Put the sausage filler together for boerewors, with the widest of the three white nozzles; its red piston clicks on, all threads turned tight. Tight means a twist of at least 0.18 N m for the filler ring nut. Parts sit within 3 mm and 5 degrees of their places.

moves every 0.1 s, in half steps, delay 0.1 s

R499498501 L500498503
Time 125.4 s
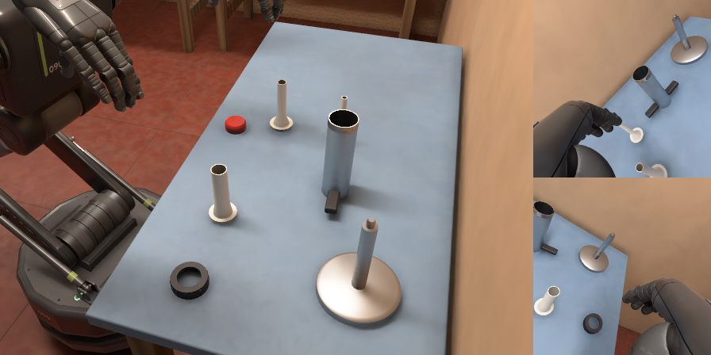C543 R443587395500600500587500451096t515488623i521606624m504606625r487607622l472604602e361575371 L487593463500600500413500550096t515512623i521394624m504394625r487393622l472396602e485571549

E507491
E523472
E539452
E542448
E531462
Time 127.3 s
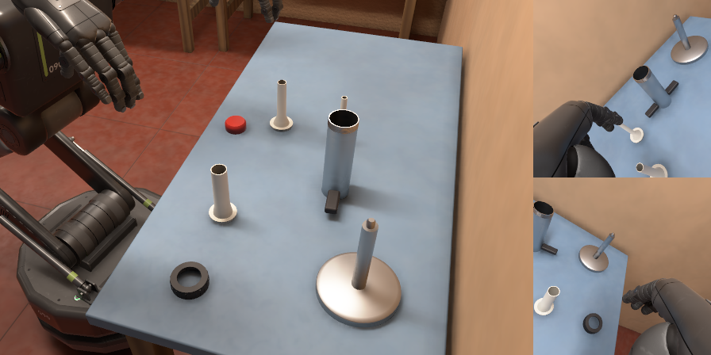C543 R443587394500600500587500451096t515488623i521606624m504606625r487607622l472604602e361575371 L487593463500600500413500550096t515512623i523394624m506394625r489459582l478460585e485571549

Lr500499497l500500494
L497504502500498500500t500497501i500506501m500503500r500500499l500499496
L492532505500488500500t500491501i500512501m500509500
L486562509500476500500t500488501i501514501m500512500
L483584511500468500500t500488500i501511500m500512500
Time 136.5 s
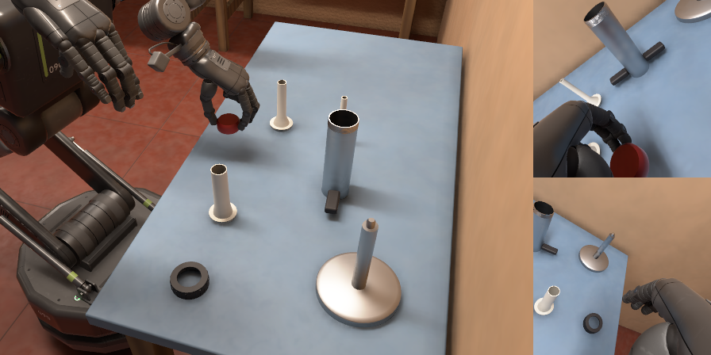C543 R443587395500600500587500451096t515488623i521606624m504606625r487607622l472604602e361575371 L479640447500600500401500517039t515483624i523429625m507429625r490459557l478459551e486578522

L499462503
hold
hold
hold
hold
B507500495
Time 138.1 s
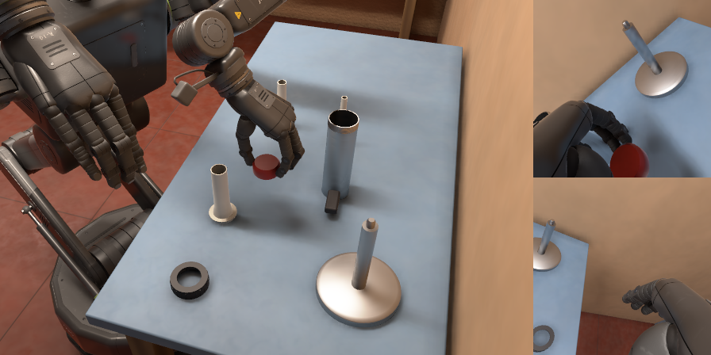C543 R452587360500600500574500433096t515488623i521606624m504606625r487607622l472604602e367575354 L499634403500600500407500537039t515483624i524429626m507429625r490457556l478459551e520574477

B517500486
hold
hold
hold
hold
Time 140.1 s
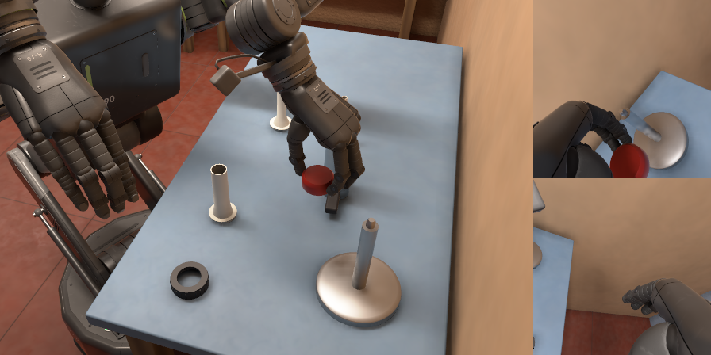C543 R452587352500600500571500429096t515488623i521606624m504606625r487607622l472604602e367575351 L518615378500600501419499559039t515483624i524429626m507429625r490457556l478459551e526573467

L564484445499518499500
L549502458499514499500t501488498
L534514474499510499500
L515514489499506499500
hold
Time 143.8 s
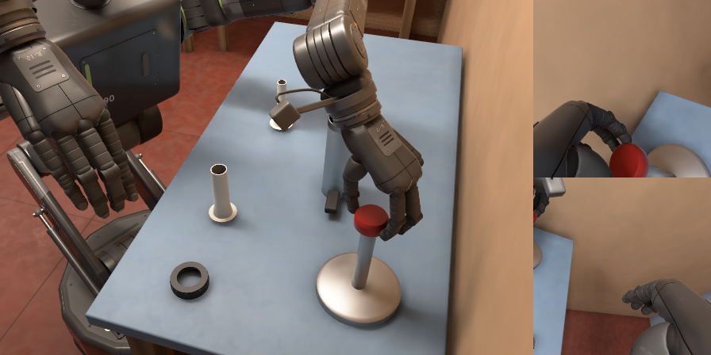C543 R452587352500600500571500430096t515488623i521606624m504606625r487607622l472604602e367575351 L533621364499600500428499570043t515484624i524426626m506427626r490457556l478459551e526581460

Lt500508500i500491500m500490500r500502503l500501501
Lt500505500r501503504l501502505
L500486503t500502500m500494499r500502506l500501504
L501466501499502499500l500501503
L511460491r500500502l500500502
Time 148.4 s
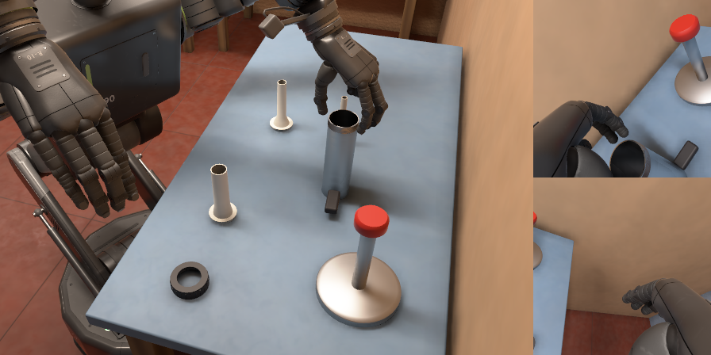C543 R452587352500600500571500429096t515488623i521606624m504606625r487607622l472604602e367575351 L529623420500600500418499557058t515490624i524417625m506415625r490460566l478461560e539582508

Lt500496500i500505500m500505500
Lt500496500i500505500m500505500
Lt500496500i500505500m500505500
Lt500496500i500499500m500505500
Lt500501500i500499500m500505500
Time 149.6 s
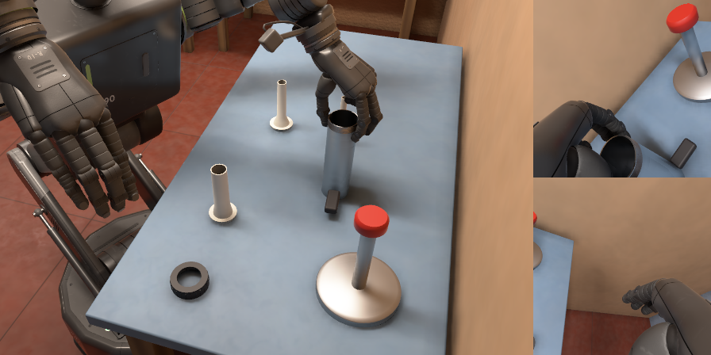C543 R452587352500600500571500429096t515488623i521606624m504606625r487607622l472604602e367575351 L529625420500600500418500557043t515483624i524424625m506424625r490460563l479461557e539582508

L499472501500502500500r500500497l500500498
L500444500
L500416492500504500500r500499497l500499498e487464493
L499402483500506500500e482456484
L499396472500506500500e480454471
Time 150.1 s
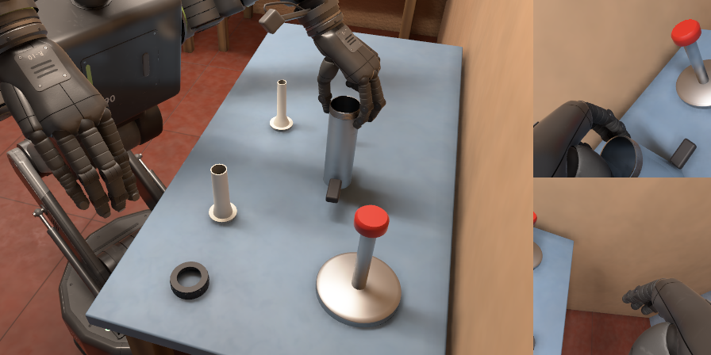C543 R452587352500600500571500429096t515488623i521606624m504606625r487607622l472604602e367575351 L529616419500600500419500558043t515483624i524425625m506425625r490460559l479460554e538578507

L501398460500506500500r500499499l500499498e480456457
L502406448500506500500e478460444
L501412436499508499500e473460435
L502422426499508499500r499499499
L504428419499506499500
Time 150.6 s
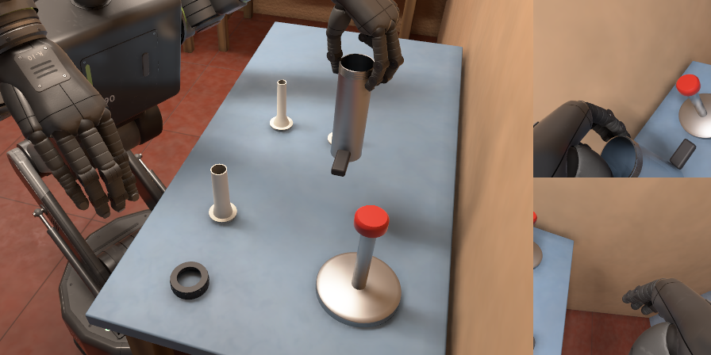C543 R452587352500600500571500429096t515488623i521606624m504606625r487607622l472604602e367575351 L530591407500600501422499563043t515483624i524425625m506425625r490459557l478459551e532567495

L505438415500506500500
L506446411500506500500
L506458405499506499500
L506468402499506499500
L506486408499506499500
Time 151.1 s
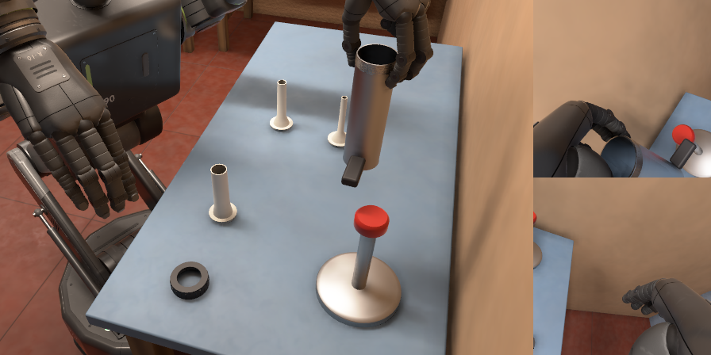C543 R452587352500600500571500429096t515488623i521606624m504606625r487607622l472604602e367575351 L531576383500600501426499568043t515483624i524425625m506425625r490458556l478459551e520561471

L506502419
L505518445496502499500
L504526469497502500500
L505518491499502499500
hold
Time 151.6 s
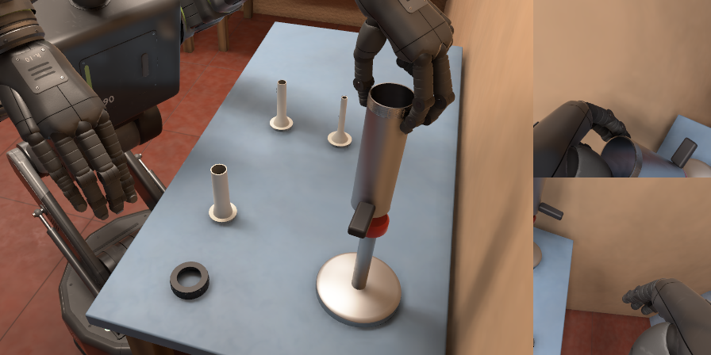C543 R452587352500600500571500429096t515488623i521606624m504606625r487607622l472604602e367575351 L532578365500600501429499570043t515483624i524425625m506425625r490458556l478459551e509564453

hold
hold
hold
L500500503
L499506504
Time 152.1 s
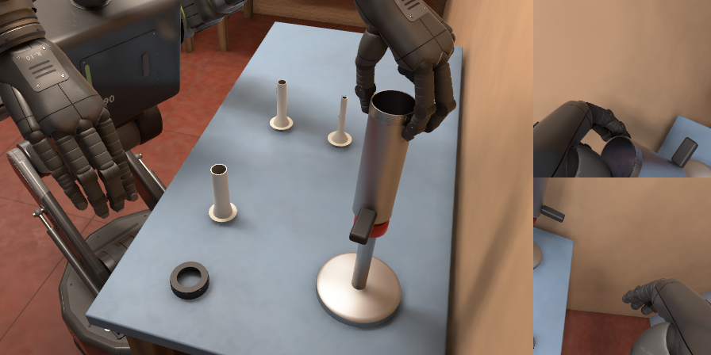C543 R452587352500600500571500429096t515488623i521606624m504606625r487607622l472604602e367575351 L532579364500600500429500571043t515483624i524425625m506425625r490458556l478459551e510565453

L499508504e503500506
L499506504
L499504504499500501500
L499508504
L500508503
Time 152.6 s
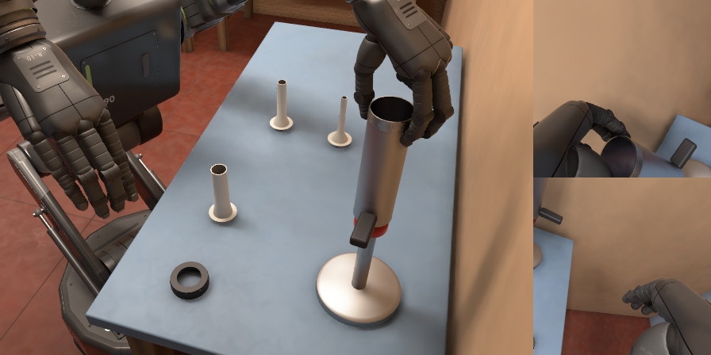C543 R452587352500600500571500429096t515488623i521606624m504606625r487607622l472604602e367575351 L532582364500600500429500571043t515483624i524425625m506425625r490458556l478459551e512565455

L500506503
L499506504
L500506506
L500506506
L499506504
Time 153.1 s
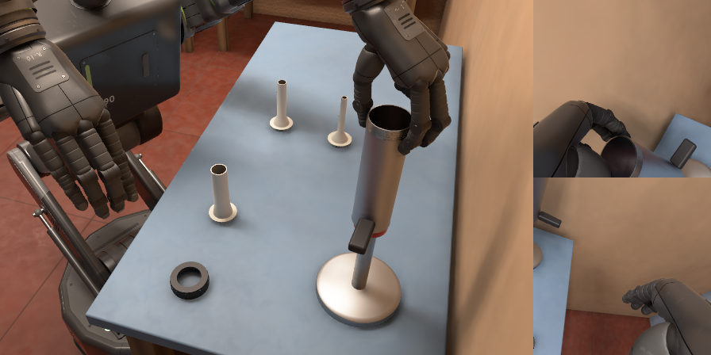C543 R452587352500600500571500429096t515488623i521606624m504606625r487607622l472604602e367575351 L532584364500600500429500571043t515483624i524425625m506425625r490458556l478459551e513566455

hold
hold
hold
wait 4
L499522504
L500550506
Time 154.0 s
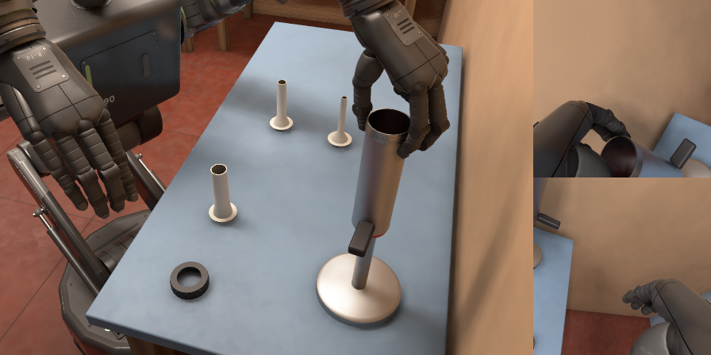C543 R452587352500600500571500429096t515488623i521606624m504606625r487607622l472604602e367575351 L532586364500600500429500571043t515483624i524425625m506425625r490458556l478459551e515567456

L503568506
L502570504e529528516
L499572504e526528513
L499572504e523528513
L500570503
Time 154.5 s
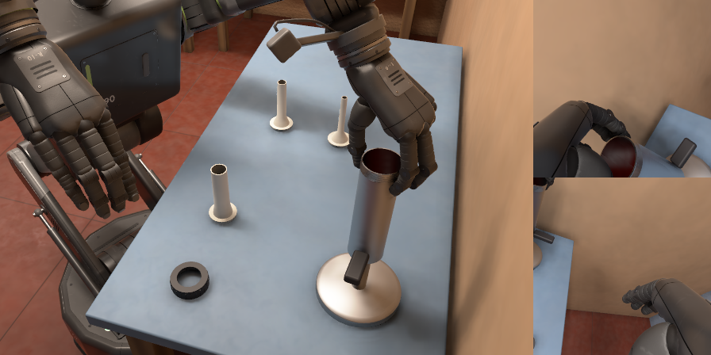C543 R452587352500600500571500429096t515488623i521606624m504606625r487607622l472604602e367575351 L532602365500600500429500571043t515483624i524425625m506425625r490458556l478459551e521573460

L500564503
L499546504
L500528506
L499516504499500499500
L499516504
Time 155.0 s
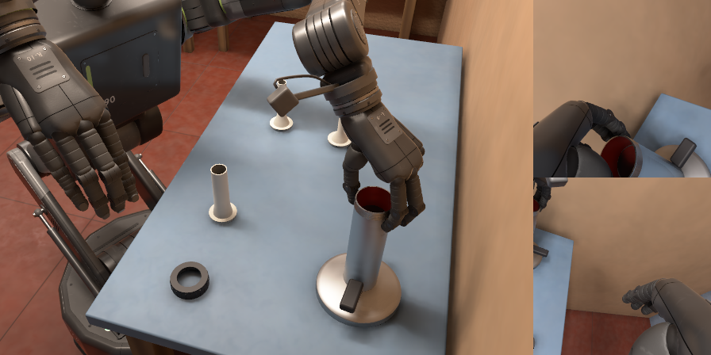C543 R452587352500600500571500429096t515488623i521606624m504606625r487607622l472604602e367575351 L532617365500600500429500571043t515483624i524425625m506424625r490458556l478459551e526579461

L500514503
L500512503
L499506504
hold
hold
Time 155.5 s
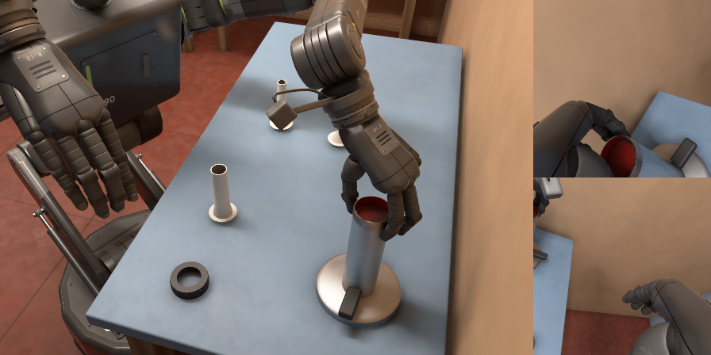C543 R452587352500600500571500429096t515488623i521606624m504606625r487607622l472604602e367575351 L532621365500600499429501571043t515482624i524425625m506424625r490458556l478459551e527581461

L500500503500498500500t500487498i500507499m500507498r500499500
Lt500496500i500502500m500502500
L499498504500498500500t500501500i500499500m500499500r500501500
Lt500501500i499499500m500499500r500501500
L500500503t500502500i500498500m500498500
Lt500502500i500498500m500498500
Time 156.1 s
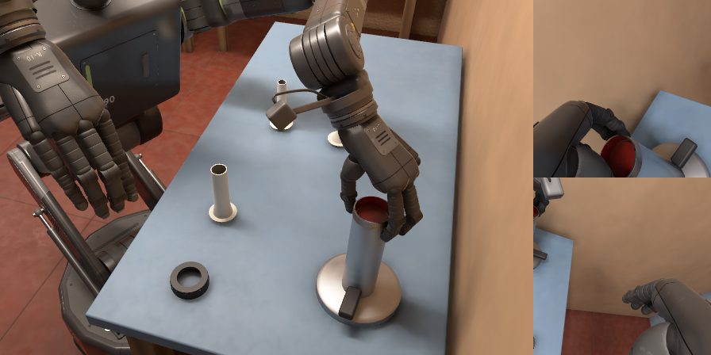C543 R452587352500600500571500429096t515488623i521606624m504606625r487607622l472604602e367575351 L532622365500600500428501570048t515485624i524422625m506422626r490458556l478459551e527581461

Lt500505500i500495500m500495500r500500501l500501501
L499490504t500507500i500493500m500493500r500502503l501502503
L499464504m500495500r500501506l501502505
L493436507r500501504e484468499
L467432527500496500500r500500503
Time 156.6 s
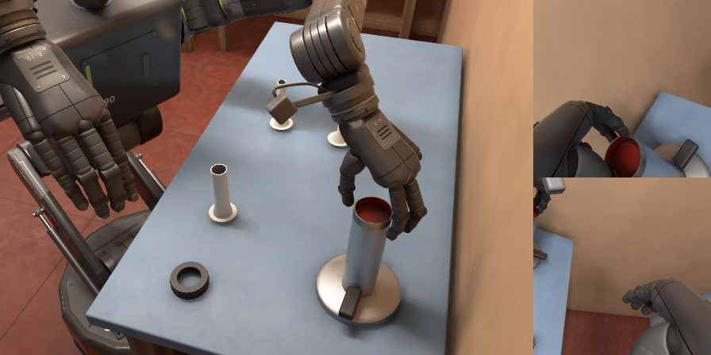C543 R452587352500600500571500429096t515488623i521606624m504606625r487607622l472604602e367575351 L532615365500600499428501570062t515492624i524415625m506415626r490460562l479461556e525578461

L438448547500490500500r500500502l500500502
L422472559500486500500r500500502
L416492565501486501500r500500502l500500502e498472526
L414508567501486501500r500500502e495472523
L411514568501484501500r500500502l501500502e494476516
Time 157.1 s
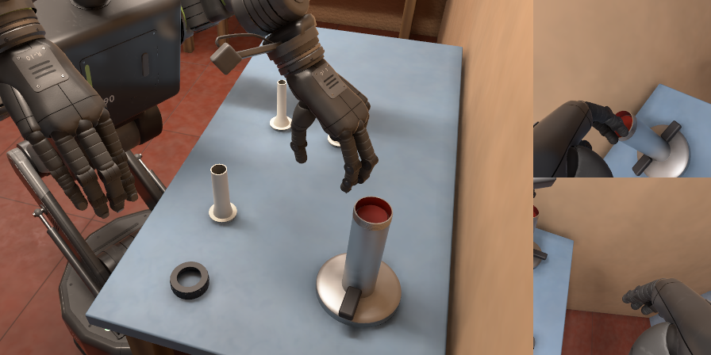C543 R452587352500600500571500429096t515488623i521606624m504606625r487607622l472604602e367575351 L515609377500600500422501563062t515492624i524415625m506415626r490460564l478461558e525571467

L412520566501484501500e492480509
L412524566501486501500e489482500
L414530565501486501500e486484495
L416534562501486501500e482486487
L421544560501486501500e479490478
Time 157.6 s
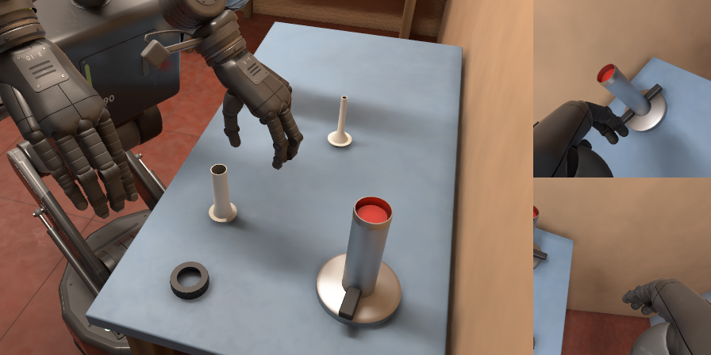C543 R452587352500600500571500429096t515488623i521606624m504606625r487607622l472604602e367575351 L492616394500600500414500552062t515492624i524415625m506415626r490460566l479461560e522565469

L426550557500486500500
L445552542501488501500
L466546526501490501500
L485528513
hold
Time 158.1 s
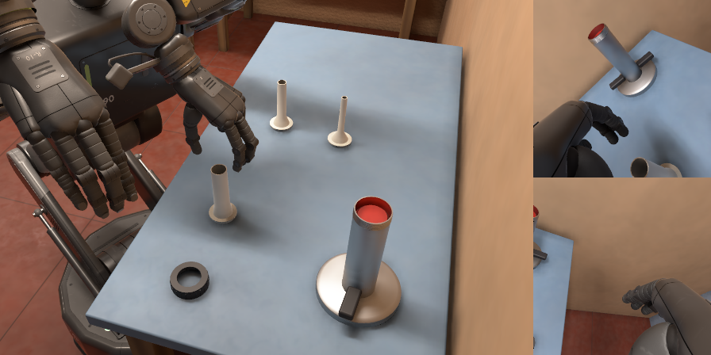C543 R452587352500600500571500429096t515488623i521606624m504606625r487607622l472604602e367575351 L478628404500600500409500542062t515492624i524415625m506415626r490460566l479461560e517564461

hold
hold
L500498503
hold
L501500501
hold
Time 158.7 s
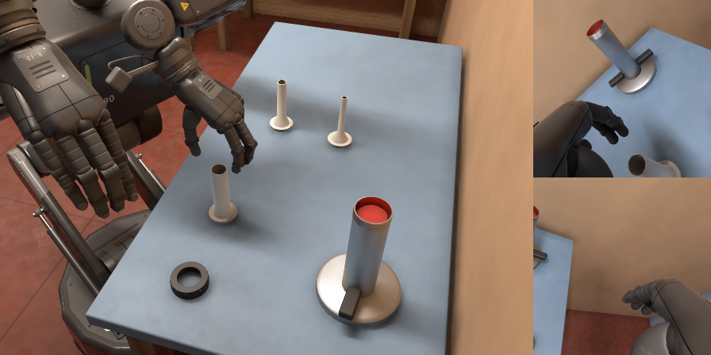C543 R452587352500600500571500429096t515488623i521606624m504606625r487607622l472604602e367575351 L478628404500600500409500542062t515492624i524415625m506415626r490460566l479461560e517564461

hold
hold
L499518501t500495500i500505500m500505500
L499540501
L499548501t500495500i500505500m500505500
L500544503497500500500t500496500i500505500m500505500
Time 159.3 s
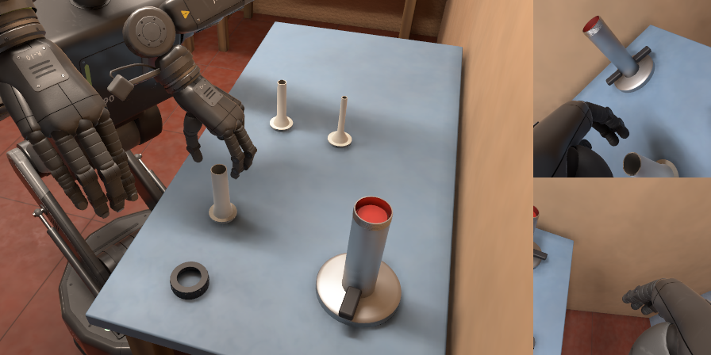C543 R452587352500600500571500429096t515488623i521606624m504606625r487607622l472604602e367575351 L478633404500600500409500542055t515489624i524418625m506419626r490460566l479461560e517566460

L500526503t500496500i500505500m500505500
Lt500496500i500505500m500505500
Lt500496500i500505500m500505500
Lt500496500i500505500m500505500
Lt500496500i500505500m500505500
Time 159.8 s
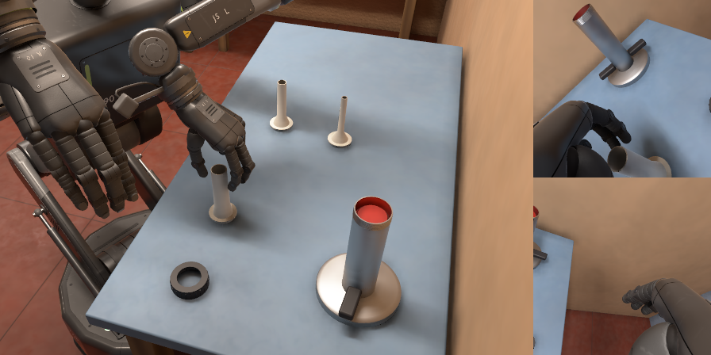C543 R452587352500600500571500429096t515488623i521606624m504606625r487607622l472604602e367575351 L478639404500600499409500542042t515483624i524426625m506426626r490460566l479461560e518569458

Lt500496500i500505500m500505500
Lt500495500i500505500m500506500
Lt500495500i500505500m500506500
Lt500495500i500505500m500506500
Lt500495500i500506500m500506500
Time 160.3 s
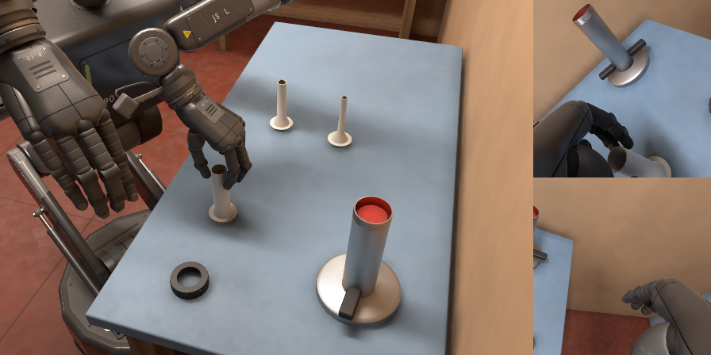C543 R452587352500600500571500429096t515488623i521606624m504606625r487607622l472604602e367575351 L478639404500600499409500542027t515476625i524434625m506435626r490460566l479461560e518569458

Lt500495500i500506500m500506500
Lt500500499i500506500m500500499
Lt500495499i499502499m500503498
Lt501489498i499502499m500504498r500500498l500500498
Lt501488498m500505499r500500497
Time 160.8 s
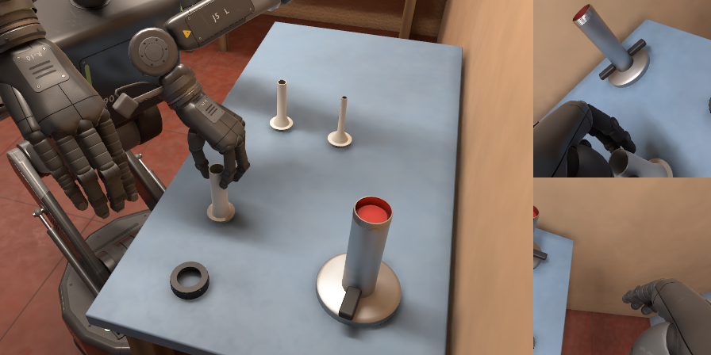C543 R452587352500600500571500429096t515488623i521606624m504606625r487607622l472604602e367575351 L478639404500600499409500542021t515476625i524440626m506439625r490460566l479461560e518569458

Li499504499r500500497l501500497
Lt500491498m500506498r500500497
Lr500500497l501499497
L500492503i499505498r500500497
L501466501500502500500
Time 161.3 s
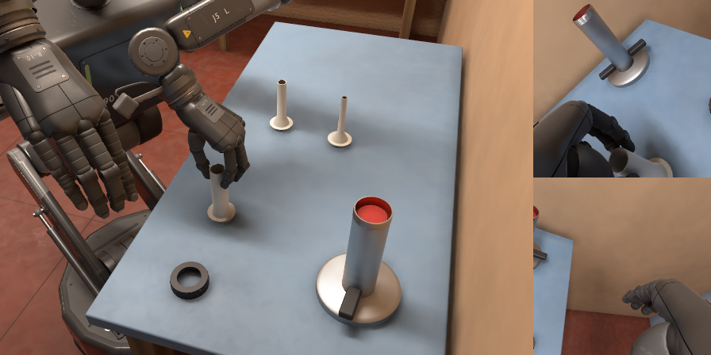C543 R452587352500600500571500429096t515488623i521606624m504606625r487607622l472604602e367575351 L478639404500600499409500542020t515473625i524439626m506439626r490460561l479460555e518569458

L506434497500504500500t501490497r500499497l500500498e497468527
L518410489500508500500l500500498
L532402480500510500500i499504499r500499497
L545404471500512500500l500499499
L555410464500512500500
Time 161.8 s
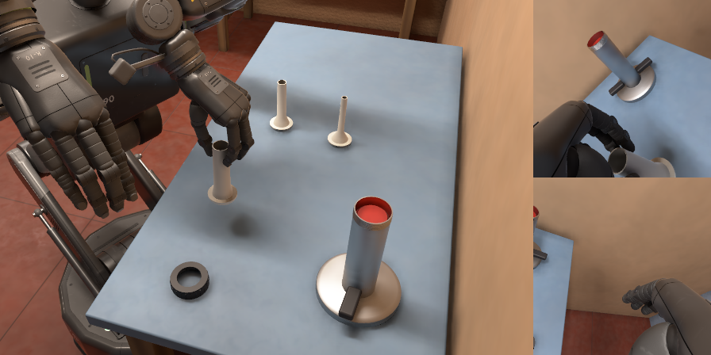C543 R452587352500600500571500429096t515488623i521606624m504606625r487607622l472604602e367575351 L482620401500600500412500547020t515473624i524439625m506439626r490459557l479460552e519563467

L563418458500512500500t500490498r499499499l500499499
L566424455500512500500e505494515
L570430453499512499500t500488497i499506498m500506497r500498499l500499499e502496507
L571436452499512499500t500487497m500507497e499500499
L576442447499512499500e498506490
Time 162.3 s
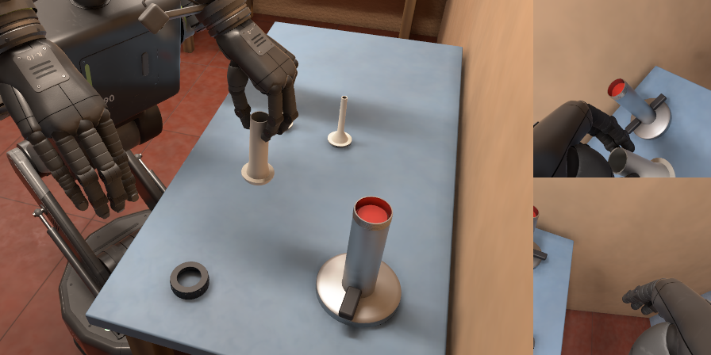C543 R452587352500600500571500429096t515488623i521606624m504606625r487607622l472604602e367575351 L498601390499600500417499556020t515473624i524439625m506439626r490458556l478459551e520561470

L580444446500514500500e493506480
L580450446499514499500
L583458445499512499500
L584470441499512499500
L581486444499512499500
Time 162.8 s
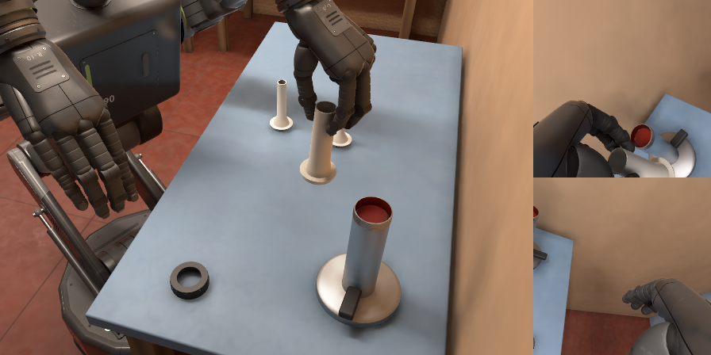C543 R452587352500600500571500429096t515488623i521606624m504606625r487607622l472604602e367575351 L518588375499600501424499565019t515473624i524439625m506439626r490457556l478458551e518563465

L562508456499510499500
L538522473499506499500
L517518491
L504506501
L499500504
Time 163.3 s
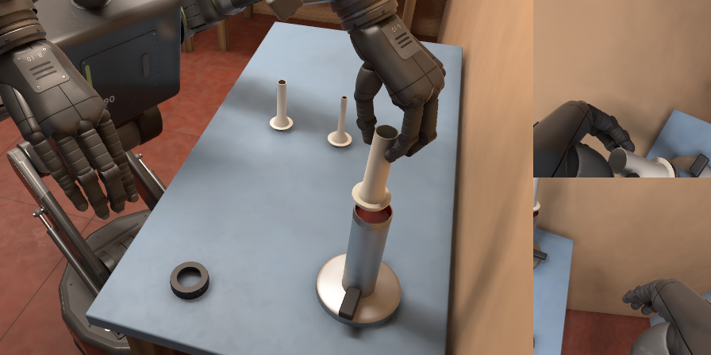C543 R452587352500600500571500429096t515488623i521606624m504606625r487607622l472604602e367575351 L532590365500600501429499570019t515473624i524439625m506439626r490457556l478458551e516569456

hold
hold
L503502500
L504504498
L504506501
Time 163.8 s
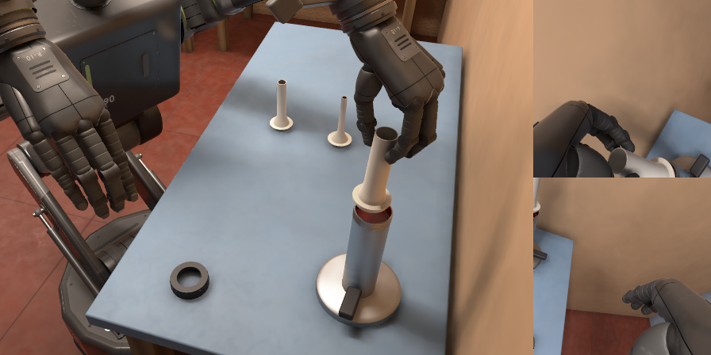C543 R452587352500600500571500429096t515488623i521606624m504606625r487607622l472604602e367575351 L532590364500600500429500570019t515473624i524439625m506439626r490457556l478458551e516569457

L503508503e501500501
L503508503
L500506503
L500510503
L500510503
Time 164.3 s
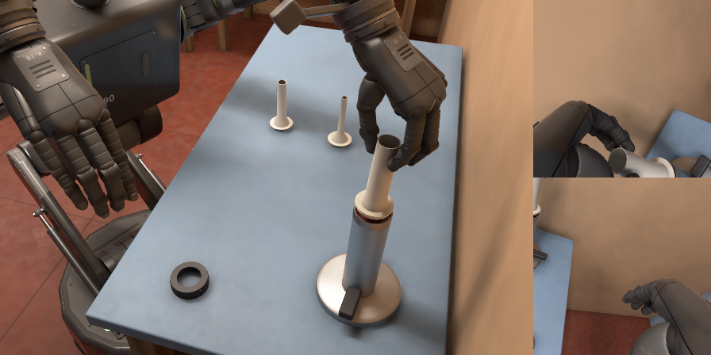C543 R452587352500600500571500429096t515488623i521606624m504606625r487607622l472604602e367575351 L533593364500600500429500570019t515473624i524439625m506439626r490457556l478458551e517569457

L500508503499500499500
L499506504
L499504504
hold
hold
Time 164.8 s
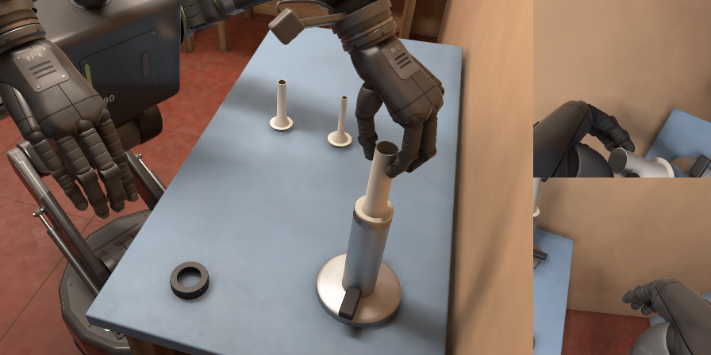C543 R452587352500600500571500429096t515488623i521606624m504606625r487607622l472604602e367575351 L533595364501600500429501570019t515473624i524439625m507439626r490457556l478458551e518570458

hold
Lt500494499i500502499m500503499
L500500503500498500500t500499500i500500501m500500501
Lt500501500i500499500m500499500
Lt500501500i500498500m500498500
Lt500502499i500498499m500498499
Lt500502500i500497500m500497500
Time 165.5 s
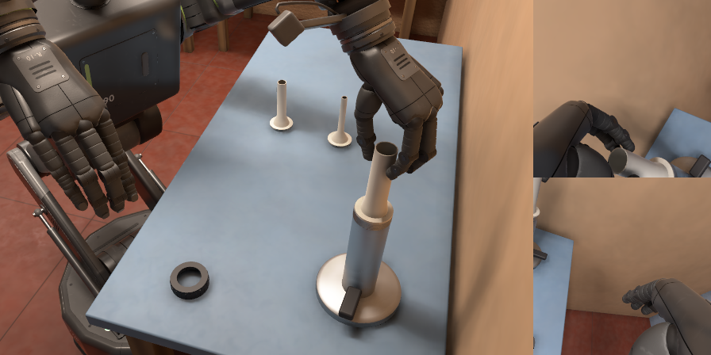C543 R452587352500600500571500429096t515488623i521606624m504606625r487607622l472604602e367575351 L533595364501600500428501570023t515476625i524438626m507438626r490457556l478458551e518571457

Lt500507500i500490500m500489500r500502504l500501503
L500492503t500512500i500485500m500485500
L499464504499502501500t500515500i500483500m500482499r500502507l501502506
L496436504t500517500i500483500m500483499l500501503
L475424507495502506500t500516500i500484500m500484500r500500504l500500503
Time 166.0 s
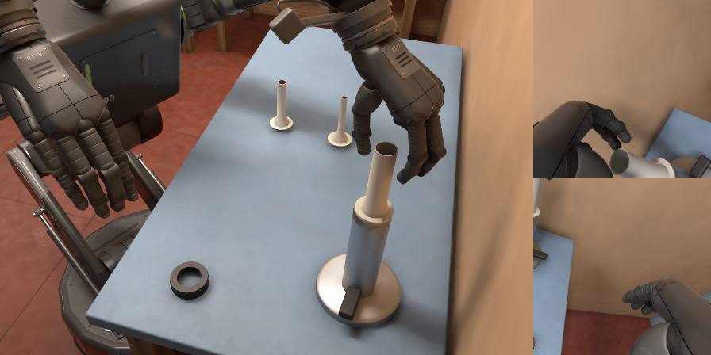C543 R452587352500600500571500429096t515488623i521606624m504606625r487607622l472604602e367575351 L533593364500600500429500570051t515487624i524422625m507421626r490459560l478460555e517570457

L449434508491502510500t500509500r500500502l500500502
L425470510488500510500t500503500r500500502e501482520
L413512512488500510500e518494528
L410544512489500512500l501500501e527508527
L414556511488500513500
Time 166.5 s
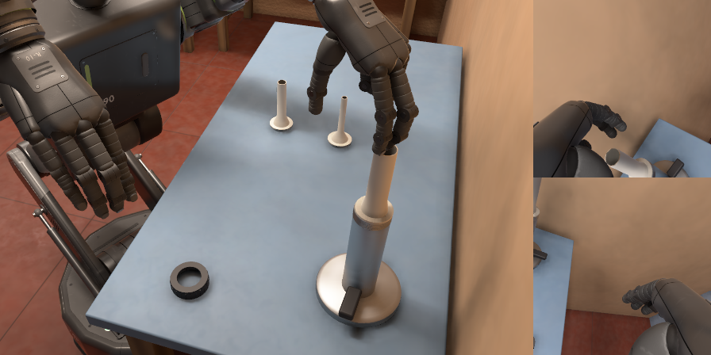C543 R452587352500600500571500429096t515488623i521606624m504606625r487607622l472604602e367575351 L519583365493599492429501571081t515501625i524406625m507405626r490459565l478460558e516565460

L418564509488500513500
L420568508488500513500l500501501
L423572510488500513500
L428574510488500513500e515526498
L432578509489500512500e513526495
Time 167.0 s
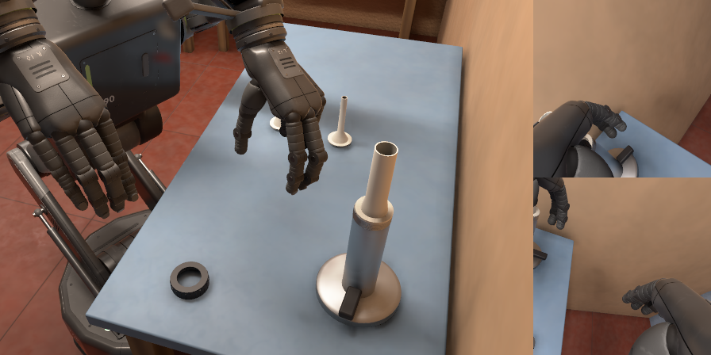C543 R452587352500600500571500429096t515488623i521606624m504606625r487607622l472604602e367575351 L496600366482597481429501570081t515501625i524406625m507405626r490459566l479461560e522570463

L432582509489502512500
L435584508488502513500
L441586508488500513500
L447590508489500512500
L449592508489500512500e505550477
